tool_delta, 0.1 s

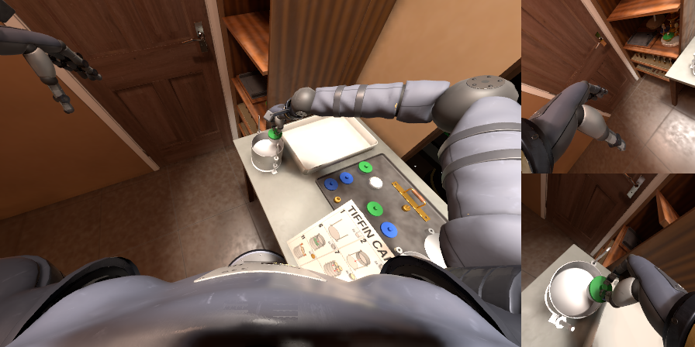R 60 508 498, -1 100 0, -44 0 90, 2, tips 15 34 125, 16 57 126, 7 45 63, -10 43 56, -22 42 50. L -403 242 360, 0 100 0, 1 0 -100, 96, tips 15 12 123, 21 -106 124, 4 -106 125, -13 -107 122, -28 -104 102. Base. Camera 1485, 0 86 51, 100 0 0

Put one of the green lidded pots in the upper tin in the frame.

R500499513500500500498t501512496i502488495m500500500r500500500l501499500 L500500500 B500500500
